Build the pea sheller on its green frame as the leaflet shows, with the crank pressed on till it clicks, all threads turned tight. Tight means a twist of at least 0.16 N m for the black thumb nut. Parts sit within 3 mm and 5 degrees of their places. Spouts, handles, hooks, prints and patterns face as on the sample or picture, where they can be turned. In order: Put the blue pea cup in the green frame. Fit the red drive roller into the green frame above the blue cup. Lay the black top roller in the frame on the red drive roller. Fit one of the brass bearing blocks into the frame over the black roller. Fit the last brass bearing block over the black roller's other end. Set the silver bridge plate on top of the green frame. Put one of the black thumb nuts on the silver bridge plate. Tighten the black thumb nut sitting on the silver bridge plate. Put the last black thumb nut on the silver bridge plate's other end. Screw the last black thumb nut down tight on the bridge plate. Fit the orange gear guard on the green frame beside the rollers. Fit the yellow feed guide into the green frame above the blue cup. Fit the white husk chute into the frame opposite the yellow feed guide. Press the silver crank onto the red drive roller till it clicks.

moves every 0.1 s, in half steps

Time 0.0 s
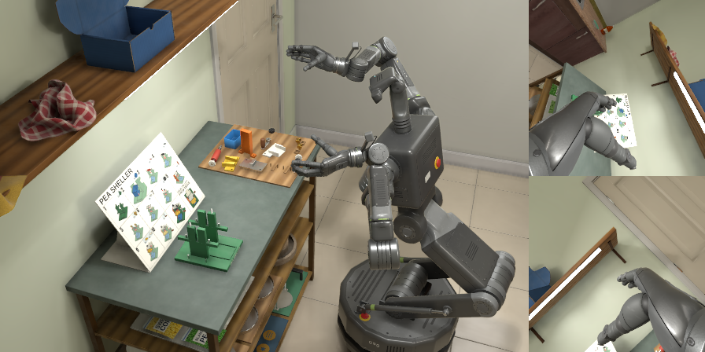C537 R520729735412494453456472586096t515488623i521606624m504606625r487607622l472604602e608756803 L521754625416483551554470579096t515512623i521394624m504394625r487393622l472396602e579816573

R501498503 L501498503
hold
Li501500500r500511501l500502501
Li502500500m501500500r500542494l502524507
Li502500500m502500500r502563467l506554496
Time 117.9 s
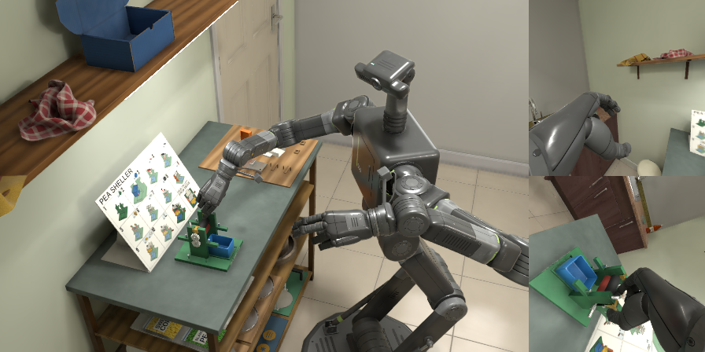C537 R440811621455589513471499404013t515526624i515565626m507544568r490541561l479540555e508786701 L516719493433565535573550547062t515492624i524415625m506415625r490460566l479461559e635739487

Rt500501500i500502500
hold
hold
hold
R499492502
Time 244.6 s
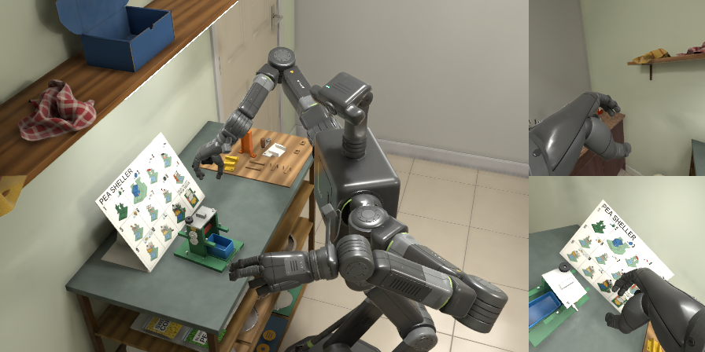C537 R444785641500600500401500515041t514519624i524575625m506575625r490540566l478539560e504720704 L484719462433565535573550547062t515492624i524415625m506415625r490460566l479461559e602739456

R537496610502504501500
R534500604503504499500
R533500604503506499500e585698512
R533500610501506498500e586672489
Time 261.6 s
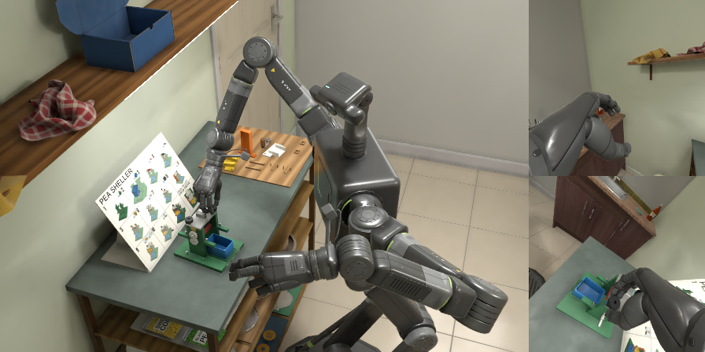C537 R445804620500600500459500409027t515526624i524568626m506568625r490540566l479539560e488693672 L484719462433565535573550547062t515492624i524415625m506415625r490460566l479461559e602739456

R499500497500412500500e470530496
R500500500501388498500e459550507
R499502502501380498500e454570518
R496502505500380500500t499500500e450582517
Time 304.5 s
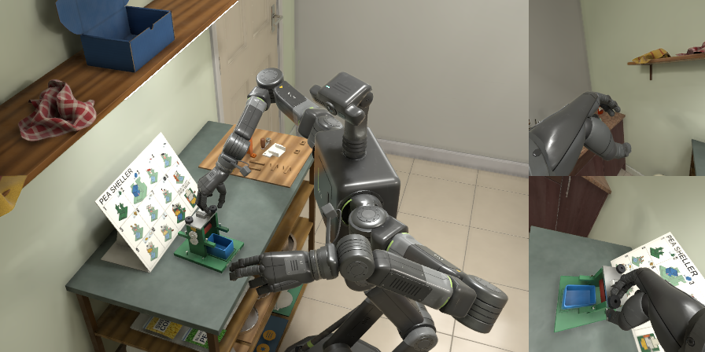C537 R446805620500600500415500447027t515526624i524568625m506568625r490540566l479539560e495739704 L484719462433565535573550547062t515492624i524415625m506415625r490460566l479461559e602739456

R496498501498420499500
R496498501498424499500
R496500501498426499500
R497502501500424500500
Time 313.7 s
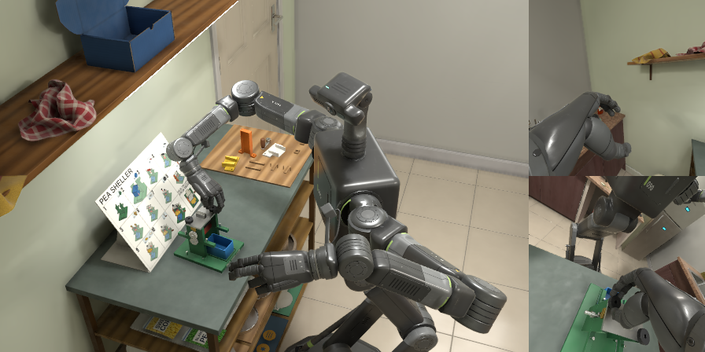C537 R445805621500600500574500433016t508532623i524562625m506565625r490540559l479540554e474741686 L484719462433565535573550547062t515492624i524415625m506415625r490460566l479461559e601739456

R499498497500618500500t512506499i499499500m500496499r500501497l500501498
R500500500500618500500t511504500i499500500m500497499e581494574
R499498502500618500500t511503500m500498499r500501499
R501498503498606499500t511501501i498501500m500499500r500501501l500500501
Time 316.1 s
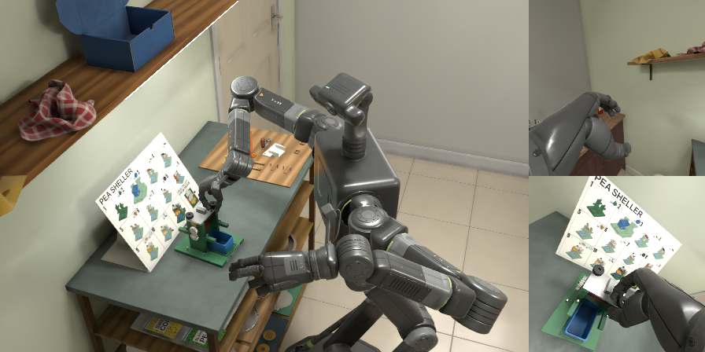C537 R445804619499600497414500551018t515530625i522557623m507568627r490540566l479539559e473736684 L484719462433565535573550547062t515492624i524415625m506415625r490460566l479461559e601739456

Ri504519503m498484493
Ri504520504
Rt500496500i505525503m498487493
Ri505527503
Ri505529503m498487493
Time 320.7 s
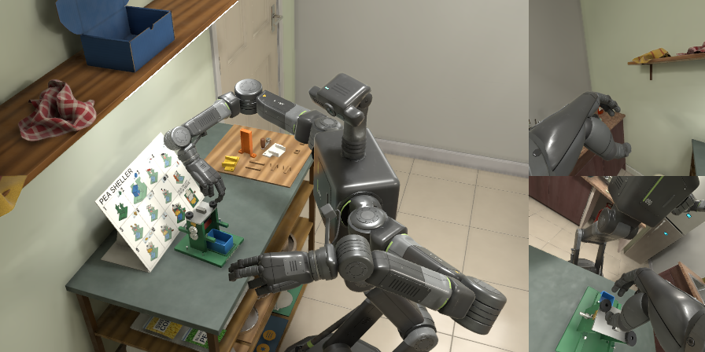C537 R445796626501600500586499448038t515521625i524574626m506573625r490540566l479539559e476740687 L483719462433565535573550547062t515492624i524415625m506415625r490460566l479461559e601740456

hold
hold
R499500502
hold
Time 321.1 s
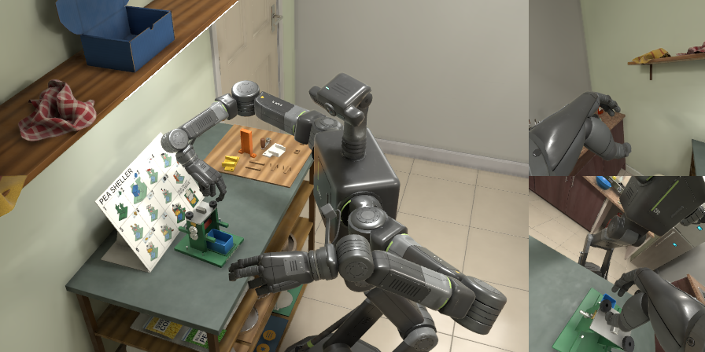C537 R445796626501600500590499456038t515521625i524574626m506573625r490540566l479539559e474740685 L484719462433565535573550547062t515492624i524415625m506415625r490460566l479461559e601740456

hold
R499510502499500502500
R499520502499498504500
R499530504
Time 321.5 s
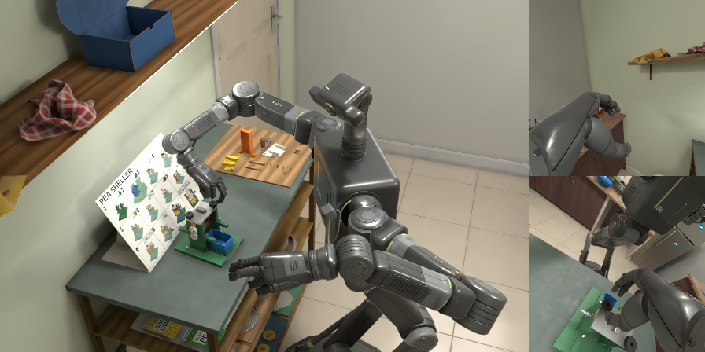C537 R445799626500600500590500457038t515521625i524574626m506573625r490540566l479539559e474741686 L484719462433565535573550547062t515492624i524415625m506415625r490460566l479461559e601740456

R499534502t500501500i500498500m500499500
R499530502
R499522502
R499512502e498498499
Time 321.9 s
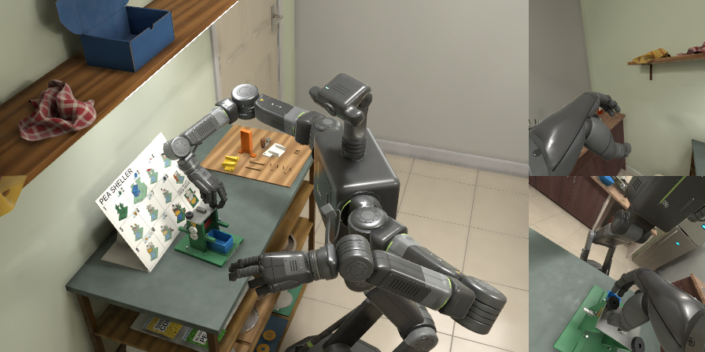C537 R445804626500600500590500457036t515522625i524572626m506572625r490540566l479539559e474744686 L483719462433565535573550547062t515492624i524415625m506415625r490460566l479461559e601740456

hold
hold
Rt500503500i500498500m500499500
Rt500506500i500494500m500495500
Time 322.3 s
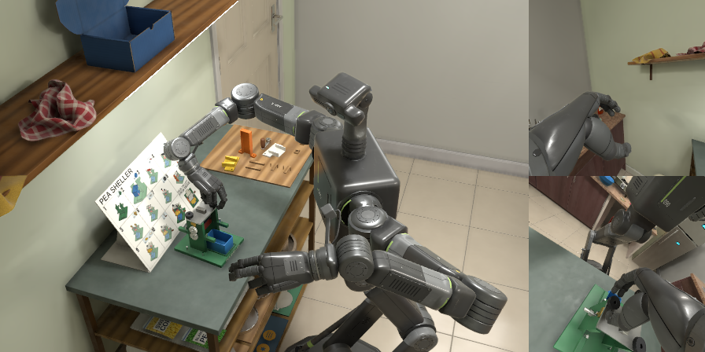C537 R445805626500600500590500457035t515522625i524571626m506572625r490540566l479539559e474743686 L484719462433565535573550547062t515492624i524415625m506415625r490460566l479461559e601739456

hold
Rt500506500i500494500m500495500
Rt500505500i500494500m500495500
Rt500505499i500494499m500495500
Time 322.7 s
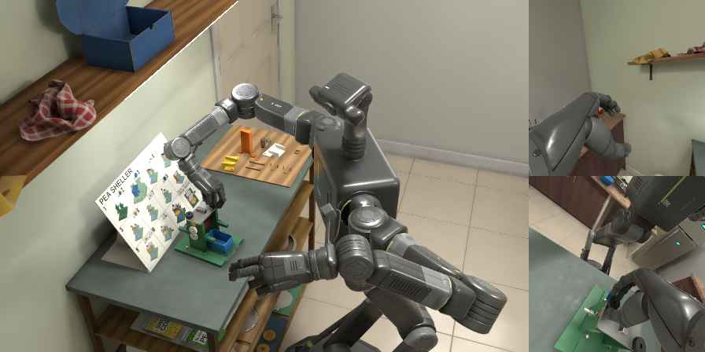C537 R445805626500600500590500457021t515529625i524563626m506565625r490540566l479539559e474743686 L484719462433565535573550547062t515492624i524415625m506415625r490460566l479461559e601739456

Rt500500499m500495500
Rt500503499i500498499m501500500
Rt500508498i499496499m500499499l500500499
Rt501513497i499495499m500497498r500500497l500500497
Rt501514496i499494498m500495498l501500497
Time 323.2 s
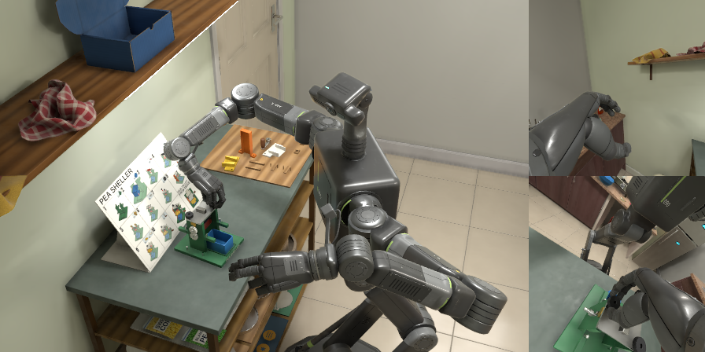C537 R445805626499600500590500457019t515529624i524562626m506564625r490540565l479539558e474743686 L484719462433565535573550547062t515492624i524415625m506415625r490460566l479461559e601739456

Rt501513497i499493498m500495498r500500497
Rr500500497l501501498
Rl500500498
Rr500500497l500500498
Rr499500497l500500498
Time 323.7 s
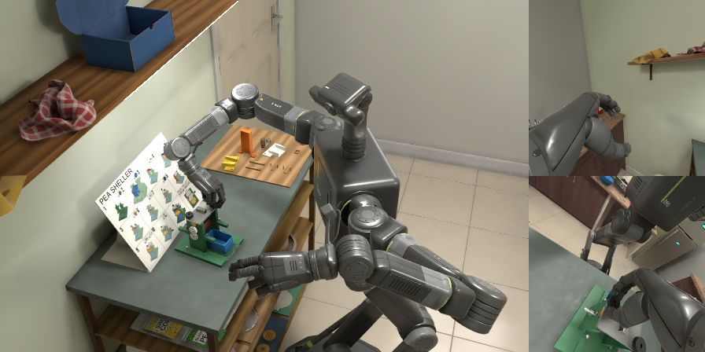C537 R445805626500600500590500457018t515530625i524562625m506564625r491540560l479539555e474743686 L483719462433565535573550547062t515492624i524415625m506415625r490460566l479461559e601739456

hold
Rr500501498l500501498
R502498501
hold
Rr500501499l500501499
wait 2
Rt502520494i498491497m499493497r499501500
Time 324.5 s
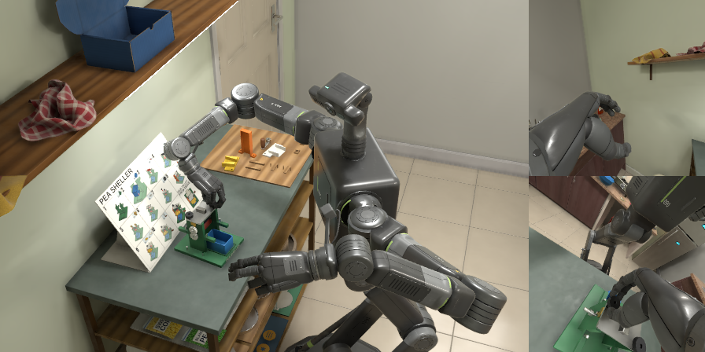C537 R445805626499600500590500457018t515530625i524562625m506563625r490542557l478541551e474743686 L483719462433565535573550547062t515492624i524415625m506415625r490460566l479461559e601739456

Rt504531488i497485495m499487495
R500498500500504500500t505536484i497483493m499485493
R500498500500512500500i497482493m500485493r500501499
R502498501500524500500t505534485m500486494
R503498499500538500500t505532486i497484494m500487494
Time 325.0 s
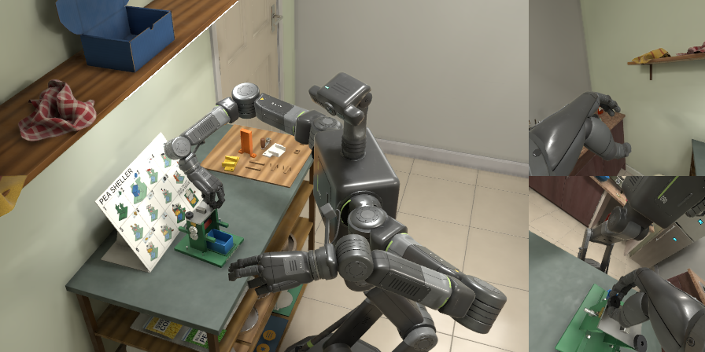C537 R445805626499600500587501451015t514531624i524561625m506562625r490543556l478541551e475743687 L483719462433565535573550547062t515492624i524415625m506415625r490460566l479461559e601739456

R503498499500548500500t505530488i497485495
R501498498500552500500t507528489i497487495m500489495
R500498500500550500500t508525490i497489496e531498534
R498498499498546499500t511523492i497491497m499490496
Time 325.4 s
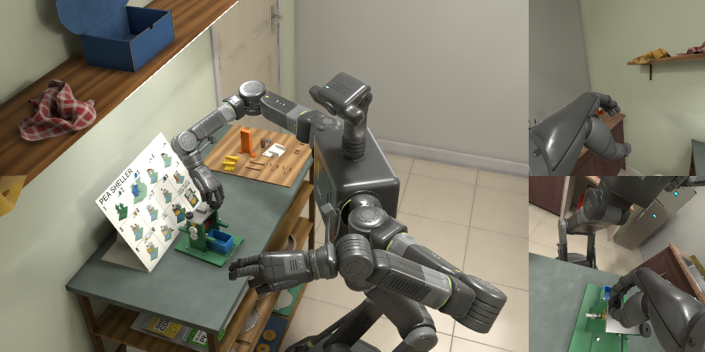C537 R445805626500600501567501426015t509531624i525559625m507564625r490543556l478541551e481744693 L484719462433565535573550547062t515492624i524415625m506415625r490460566l479461559e601739456

R499496497497536501500t513521493
R496498499499520502500t515521493
R496498499i498491497
R496498499500502500500t517521494
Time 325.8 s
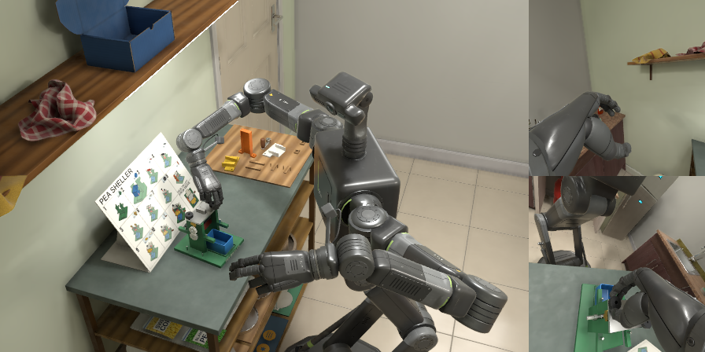C537 R446805626499600500555501416016t508531624i524560625m506564625r490543556l478541551e484744696 L484719462433565535573550547062t515492624i524415625m506415625r490460566l479461559e602739456

hold
hold
R497498501500510500500
R497498501500520500500t516520494m499490496
R497498501500522500500t516519494
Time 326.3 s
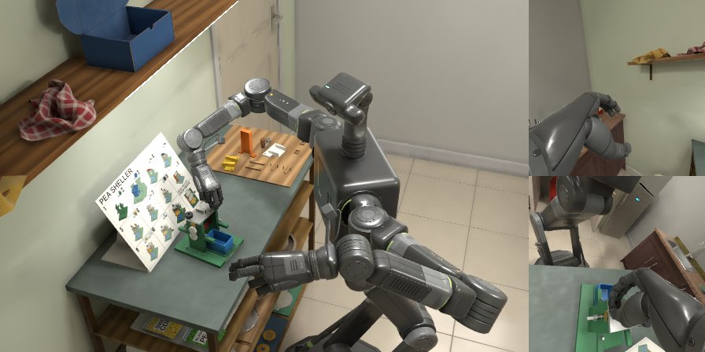C537 R446805626500600500550500413016t508531624i525560625m506564625r490543556l478541551e485744697 L484719462433565535573550547062t515492624i524415625m506415625r490460566l479461559e602739456

R497498501500520500500t515518494i497492497m499490496
R496498501500514500500t515518495
Rt516519494
Rt517522493i498490497m499487495
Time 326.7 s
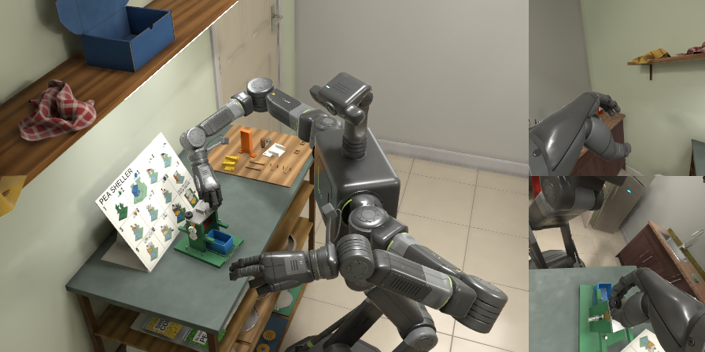C537 R446805626500600500543500410016t508531624i524560625m506565625r490543556l478541551e487744698 L484719462433565535573550547062t515492624i524415625m506415625r490460566l479461559e602739456

Rt517523492i498490496
hold
Rt511514497i498494498m499492497
Rt502502500i500499500m500498500
Rt500499500i500501500m500501500
Rt501499500i500502500m500501500
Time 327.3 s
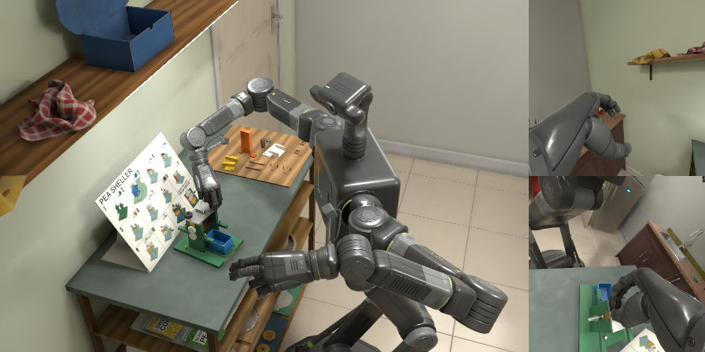C537 R446804626500600500542500409019t507529624i525561626m507567626r490543556l478541551e487744698 L484719462433565535573550547062t515492624i524415625m506415625r490460566l479461559e602739456

Rt502498500i499502500m500502500
Rt501497500i499503500m500502500
R498500499t503493500i500509500m500507499r500499502l500499502
Rt504494500i500510499m500506499r500498504l501497503
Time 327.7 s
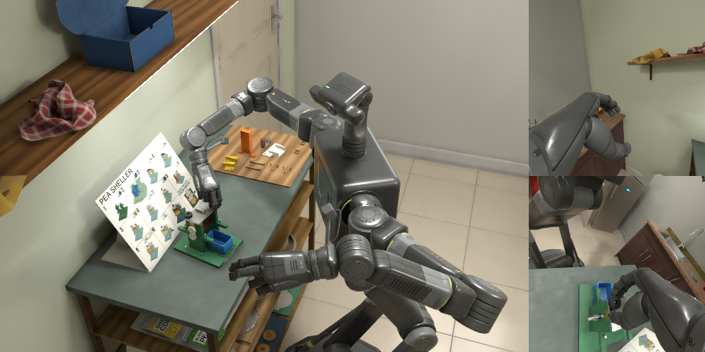C537 R445804626500600500542500409030t509525624i524568626m507572625r490542557l478541552e487744698 L484719462433565535573550547062t515492624i524415625m506415625r490460566l479461559e602739456

Rt505496500i500507500m500503500r500497504l501498505
Rt504499500i500502500m500498500r500499505
Ri500499500r500500504
Rr500500504l500500502
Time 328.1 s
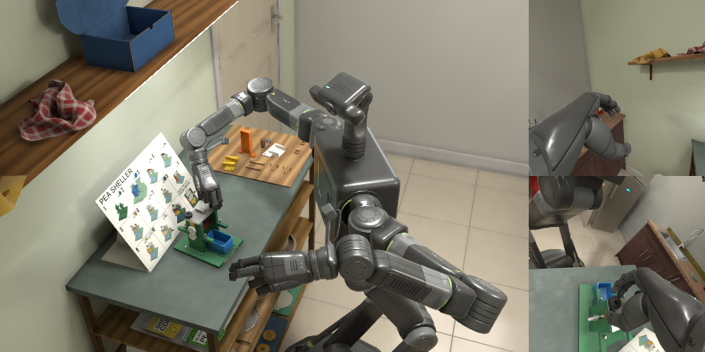C537 R445804626500600500542500409034t514522624i524571625m507571625r490541563l479539557e487744698 L484719462433565535573550547062t515492624i524415625m506415625r490460566l479461559e602739456

Rt501500500r500500502
Rr500500502l500500502
hold
Rl500500502
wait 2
R499490502
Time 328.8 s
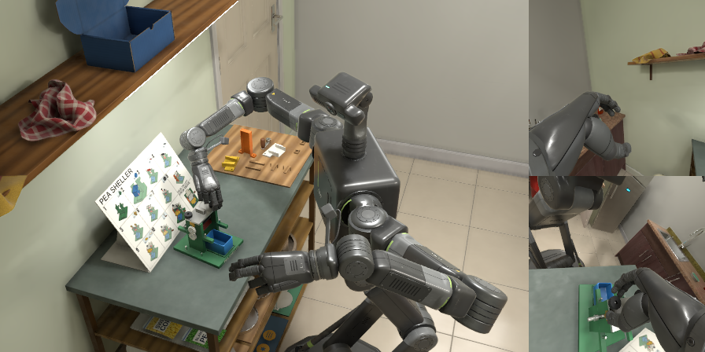C537 R445804626500600500542500409034t515522624i524571625m507571625r490541566l478539560e487744698 L484719462433565535573550547062t515492624i524415625m506415625r490460566l479461559e602739456

R499480502
R497462501e504484501
R498450499e504478501
R498450499
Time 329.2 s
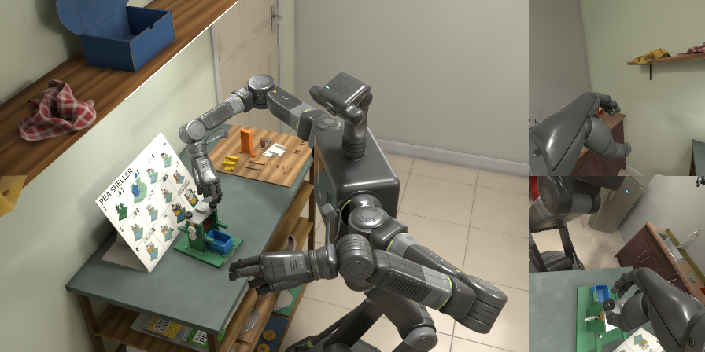C537 R445798626500600500542500409034t515522624i524571625m507571625r490541566l478539560e487742698 L484719462433565535573550547062t515492624i524415625m506415625r490460566l479461559e602739456

R498462499
R497478501
R497490501
R499498502500500500500
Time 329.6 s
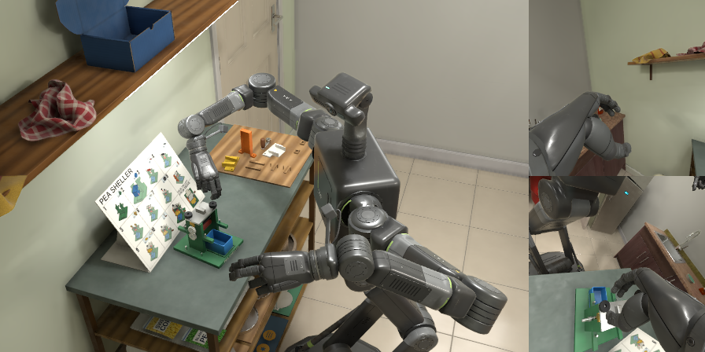C537 R445793626500600500542500409034t515522624i524571625m507571625r490541566l478539560e487740698 L484719462433565535573550547062t515492624i524415625m506415625r490460566l479461559e601740456

hold
hold
Ri499501500
Rt500494501i499508502m499493497
Rt500482502i496520502m498481482
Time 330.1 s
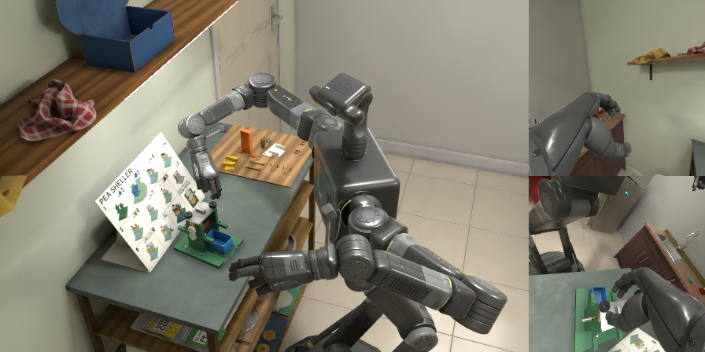C537 R445793626499600500542500409037t515519625i523576627m506566623r490541566l478539560e488740699 L484719462433565535573550547062t515492624i524415625m506415625r490460566l479461559e601740456

Rt500472500i494528499m499474464
Rt500472498i494525497m501482456
Ri495515497m501494473
Rm501498489
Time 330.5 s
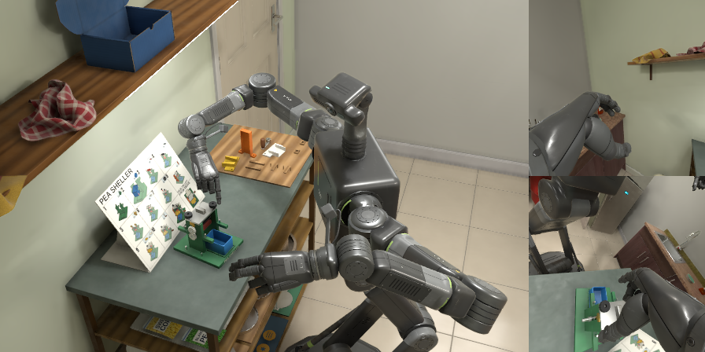C537 R445793626499600500542500409070t515490623i516606624m506544578r490541566l478539560e488740699 L484719462433565535573550547062t515492624i524415625m506415625r490460566l479461559e601740456

Rm500500495
hold
hold
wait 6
R499488504t501511502i500495501
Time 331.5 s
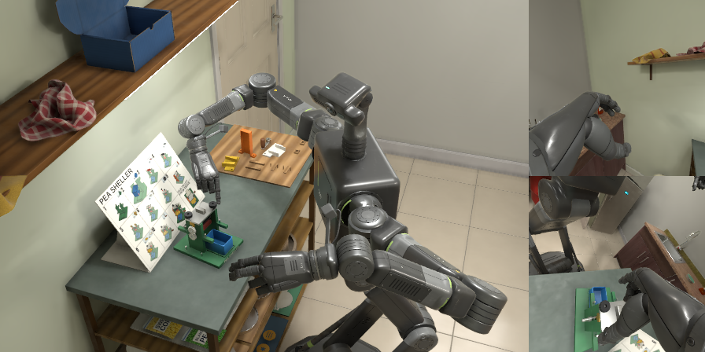C537 R445793626499600500542500409071t515488623i515604624m506544574r490541566l478539560e488740699 L484719462433565535573550547062t515492624i524415625m506415625r490460566l479461559e601740456

R501478511500502500500t501516502i500490501
R502466530500508500500t500516501i500488500
R507462549501518498500t500512500i500492499
R511466563502534494500t500505500i500491500
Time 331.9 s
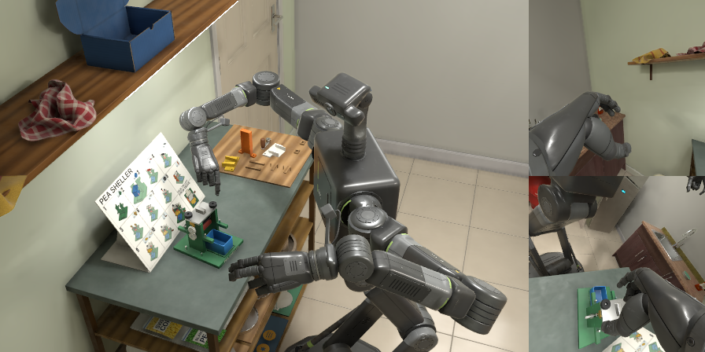C537 R446787631500600500537500407046t515506624i515590625m506544574r490541566l478539560e492740702 L483719462433565535573550547062t515492624i524415625m506415625r490460566l479461559e601740456

R511476567503548492500t500505500i500494500
R512484572503556492500i500495500
R510486577503556492500t500503500
R512490584501556492500t501515499i501486499m500500498r500500498l501500498
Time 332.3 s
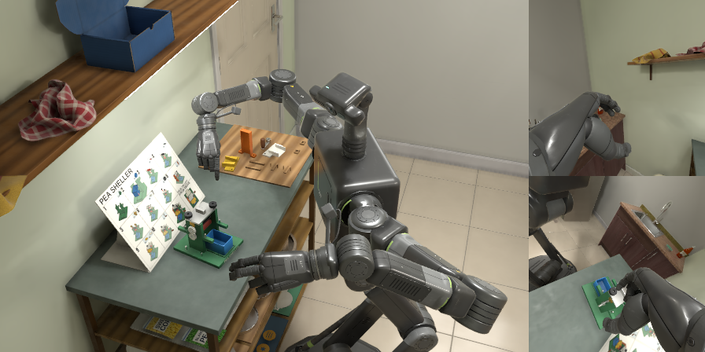C537 R449783645505600501503501400039t515510625i515584625m506544574r490541566l478539560e506742709 L484719462433565535573550547062t515492624i524415625m506415625r490460566l479461559e601740456

R514492589501556492500t500502500i500497500m500499500r500499500l501500500
R515496594498556493500t499497500i499502500m500500501r500500501
R515498598498556493500l500500501
R515500606498556493500t500496500
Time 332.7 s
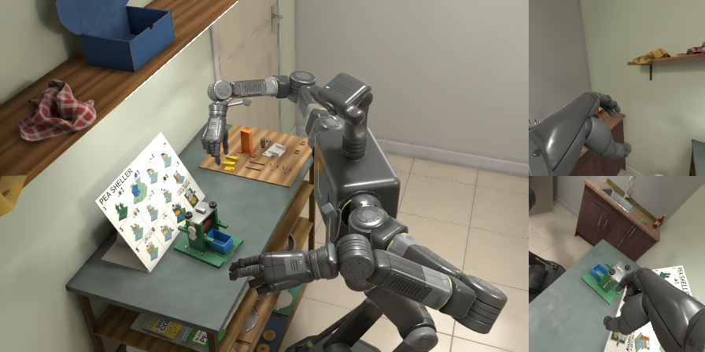C537 R453782663509600497465500406036t515512625i515582625m506544574r490540566l479539560e524747715 L484719462433565535573550547062t515492624i524415625m506415625r490460566l479461559e601740456

R517502607498556493500i500501500e580532506
R518506609496556492500e577536503
R519508612496556492500
R519512612496556492500
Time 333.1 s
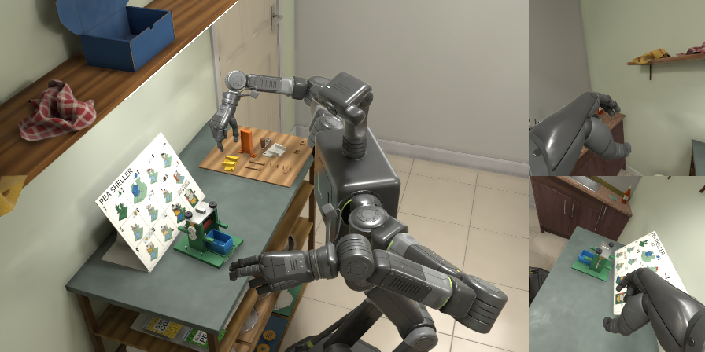C537 R457783684512599490432500426037t515511624i515582625m506544575r490540566l479539560e539754715 L484719462433565535573550547062t515492624i524415625m506415625r490460566l479461559e601739456

R519512612496556494500
R517514611495556496500
R517516611495556496500e549518491
R519520608495556496500e543516491
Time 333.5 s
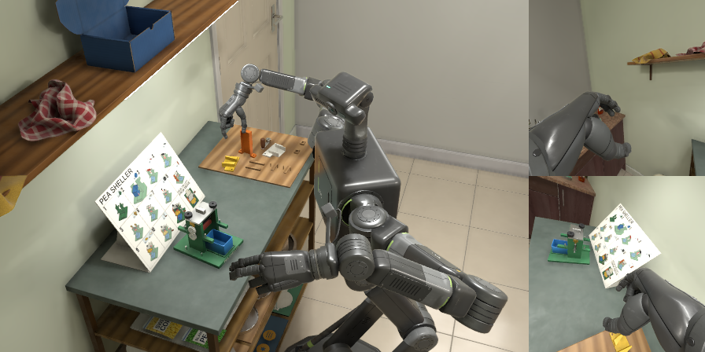C537 R460786704510598483412501453037t515511624i515582625m506544575r490540566l479539560e550757714 L484719462433565535573550547062t515492624i524415625m506415625r490460566l479461559e601739456

R519522606495556496500e537516491
R518524603494556498500
R517526599494556500500
R517528592494556500500
